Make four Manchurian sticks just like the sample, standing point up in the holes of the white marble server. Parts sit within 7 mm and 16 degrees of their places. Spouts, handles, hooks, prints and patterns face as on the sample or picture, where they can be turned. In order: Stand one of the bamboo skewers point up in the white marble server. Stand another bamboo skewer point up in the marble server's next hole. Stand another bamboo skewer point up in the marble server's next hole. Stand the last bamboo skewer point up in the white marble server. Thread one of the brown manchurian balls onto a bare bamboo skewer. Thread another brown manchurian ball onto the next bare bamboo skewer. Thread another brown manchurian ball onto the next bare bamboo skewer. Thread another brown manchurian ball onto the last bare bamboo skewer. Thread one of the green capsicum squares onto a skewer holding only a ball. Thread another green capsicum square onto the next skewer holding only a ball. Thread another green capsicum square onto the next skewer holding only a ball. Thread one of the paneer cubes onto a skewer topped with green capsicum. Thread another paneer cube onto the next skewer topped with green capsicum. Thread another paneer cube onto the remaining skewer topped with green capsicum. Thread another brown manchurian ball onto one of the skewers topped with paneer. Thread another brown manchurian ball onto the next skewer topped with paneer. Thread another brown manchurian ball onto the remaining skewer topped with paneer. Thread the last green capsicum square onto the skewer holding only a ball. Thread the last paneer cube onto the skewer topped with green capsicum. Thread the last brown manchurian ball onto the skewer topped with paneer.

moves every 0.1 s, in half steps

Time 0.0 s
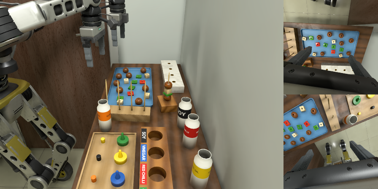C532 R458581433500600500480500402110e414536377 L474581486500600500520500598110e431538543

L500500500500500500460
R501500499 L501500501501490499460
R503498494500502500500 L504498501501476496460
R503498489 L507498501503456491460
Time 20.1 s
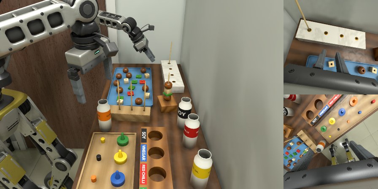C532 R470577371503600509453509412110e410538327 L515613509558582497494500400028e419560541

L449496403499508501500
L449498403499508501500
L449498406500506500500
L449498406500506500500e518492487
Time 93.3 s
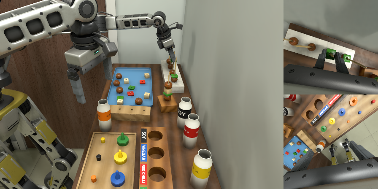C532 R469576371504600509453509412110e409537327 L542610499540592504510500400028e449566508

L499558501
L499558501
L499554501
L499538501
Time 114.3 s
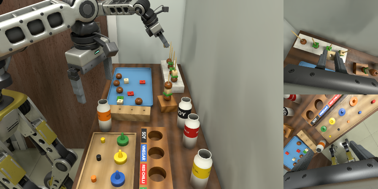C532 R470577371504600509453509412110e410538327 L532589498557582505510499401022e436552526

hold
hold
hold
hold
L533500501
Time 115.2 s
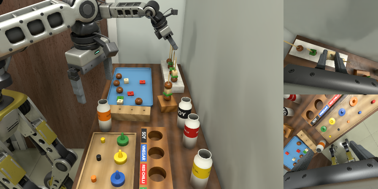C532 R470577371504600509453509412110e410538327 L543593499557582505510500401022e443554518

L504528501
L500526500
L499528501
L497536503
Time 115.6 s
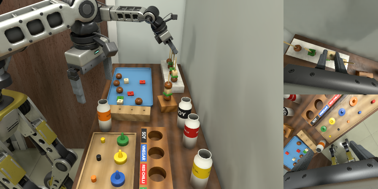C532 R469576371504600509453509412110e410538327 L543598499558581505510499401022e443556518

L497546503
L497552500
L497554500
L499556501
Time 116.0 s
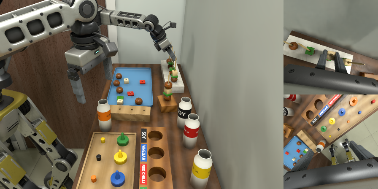C532 R469577371504600509453509412110e410538327 L542608499558581505510499401022e443559519

L499556501
L499556501
L500552500
L500536500
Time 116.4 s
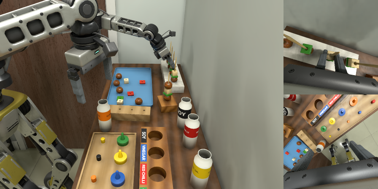C532 R469577371504600509453509412110e410538327 L543618499558582505510499401022e443563519

hold
hold
hold
L499506501500500503513
L494502500
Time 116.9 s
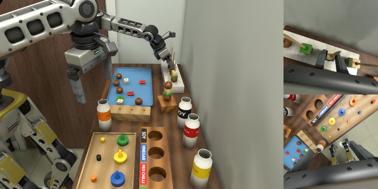C532 R469577371504600509453509412110e410538327 L542619499557582505510500401035e443564518

L480496497
L462494496
L441496495
L425498491500498500500e453486552
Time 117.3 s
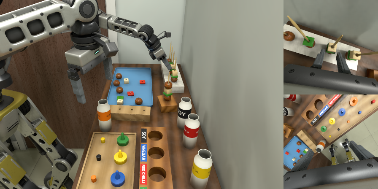C532 R470577371503600509453509412110e410538327 L534618498557582506510500401035e438563525

L412502490
L408504489
L407510490500498500500
L405512489
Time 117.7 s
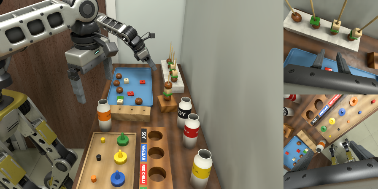C532 R470577371503600509453509412110e410538327 L515619496558582507512500401035e427562536

L406516487
L408520489500498503500
L408524489
L414522489500498500500
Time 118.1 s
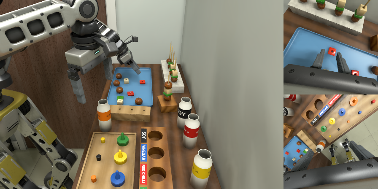C532 R470577371503600509453509412110e410538327 L494623493557582507513500401035e416564543

L423518490500498500500
L440514492
L466510495
hold
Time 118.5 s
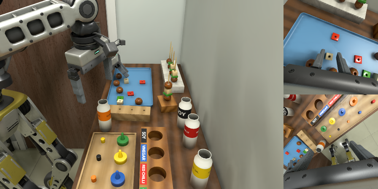C532 R470577371503600509453509412110e410538327 L482626492557582508514500401035e410565545

hold
hold
hold
L501518501
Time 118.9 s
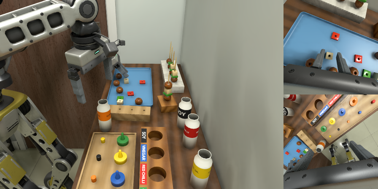C532 R470577371504600509453509412110e410538327 L481626492557582508514500401035e410565545

L501534501500502500500
L501538501
L501532499
L500526500
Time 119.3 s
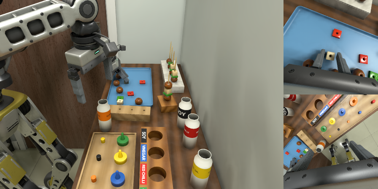C532 R470577371504600509453509412110e410538327 L482633492557582507513500401035e412566545

L499518501
L500508500
hold
hold
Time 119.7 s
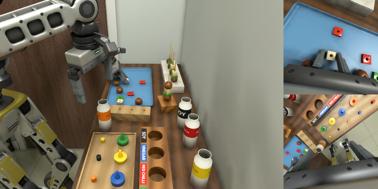C532 R470577371504600509453509412110e410538327 L482636492557582507513500401035e413567544

hold
L500500500500500500484
hold
hold
hold
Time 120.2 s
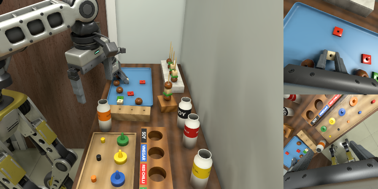C532 R470577371504600509453509412110e410538327 L482636492557582507513500401023e413567544

L500488500
L500466500500500500496
L507442504
L523426511
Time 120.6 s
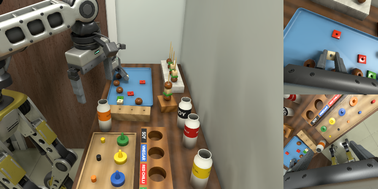C532 R470577371503600509453509412110e410538327 L482629492557582507513500401022e411565545

L541424521500502500500
L557430530
L567438534
Re500500500 L574444536e524484490
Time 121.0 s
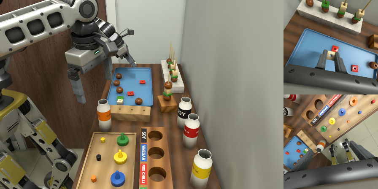C532 R470577371504600509453509412110e410538327 L494613498557582507512500401022e411563545

L577448536
L577450538500502500500
L576452540
L577450538
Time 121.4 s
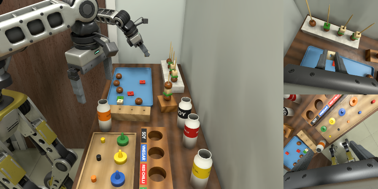C532 R470577371504600509453509412110e410538327 L511602506556582506511499401022e418560541

L576452537
L576452537
L568454536
L558462532
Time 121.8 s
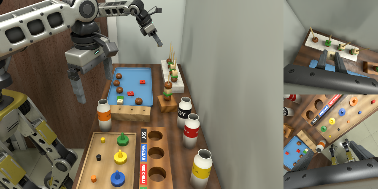C532 R470577371504600509453509412110e410538327 L527592514556582506511499401022e428557534

L540474522501500499500
hold
L503498503
hold
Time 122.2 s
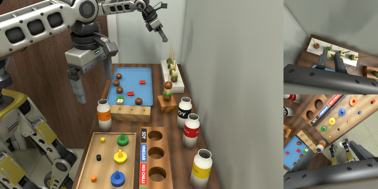C532 R470577371504600509453509412110e410538327 L532588517557582506511500401022e432555531

L500502500
hold
L506500500
L533500501
L557504502
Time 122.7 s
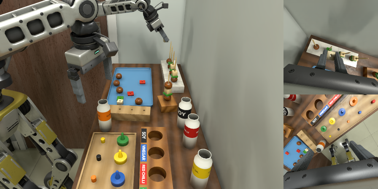C532 R469576371504600509453509412110e410538327 L535588517557582506511500401022e434555529

L551520502
L530532501
L511532503
L503528500
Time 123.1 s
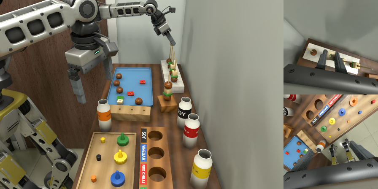C532 R470577371504600509453509412110e410538327 L542594517557582506511500401022e440557522

L500526500
L500526500e497502503
L499538501
L500546503
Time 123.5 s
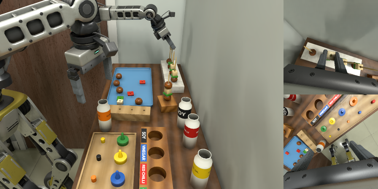C532 R469576371504600509453509412110e410538327 L543599517558582506511500401022e439558523

L500552503
L500552503
L499554501
L497556503
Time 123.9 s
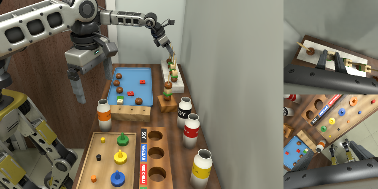C532 R469577371504600509453509412110e410538327 L543609517557582506511500401022e440562523

L499556501
L499552501
L499536501
hold
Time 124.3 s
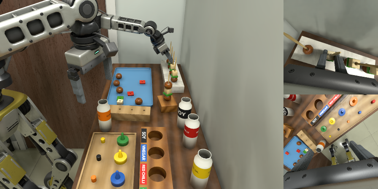C532 R469577371504600509453509412110e410538327 L543618518558582506511500401022e440565523

hold
hold
L499504501500500503523
L496502501
